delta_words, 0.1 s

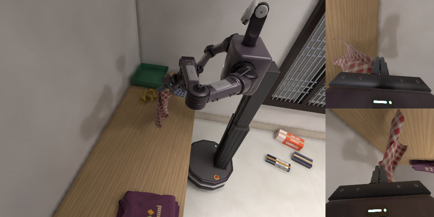R 81 808 992, -78 54 -32, 57 40 -71, 2. L -11 687 861, -74 67 9, -65 -74 17, 2. Base. Camera 1145, 2 70 71, 100 -2 0

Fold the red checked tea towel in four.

R right 6 up 15 away 14 tipaway 7 ccw 2 tipright 2 close 2 L right 8 down 6 near 7 tipnear 1 tipright 1 close 2 B500500500
